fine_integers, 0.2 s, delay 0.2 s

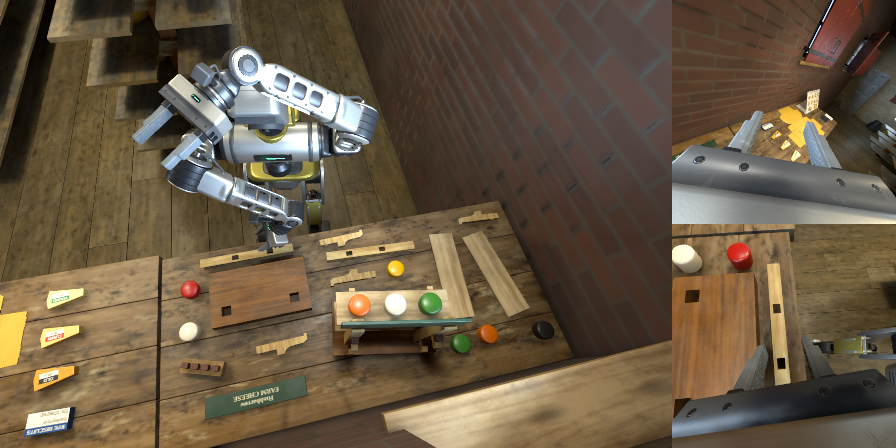R 321 -58 121, 3 -58 -81, -96 -25 14, 48. L 380 -138 666, 68 -70 -22, -67 -72 19, 57. Base. Camera 749 127 1119, -43 6 -90, 6 100 4
32079,-5776,12073,20987,-15580,5324,4776,38029,-13802,66576,19804,-6124,14654,5750,0,0,0

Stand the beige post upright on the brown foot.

32234,-8161,10759,24049,-15165,-497,4776,38047,-13863,66565,19814,-6128,14652,5750,-6,0,-1
